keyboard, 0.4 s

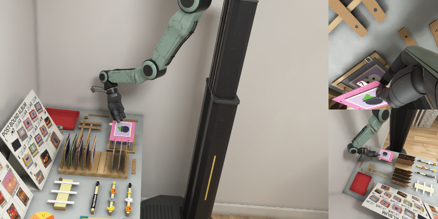R -125 984 1719, 37 26 -89, 20 91 35, 0, tips 19 48 148, 23 64 150, 8 54 76, -13 52 67. Base. Camera 1071, 6 46 89, 99 -12 0

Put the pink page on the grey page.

> d1 f5 w1 thumb 1 0 -1
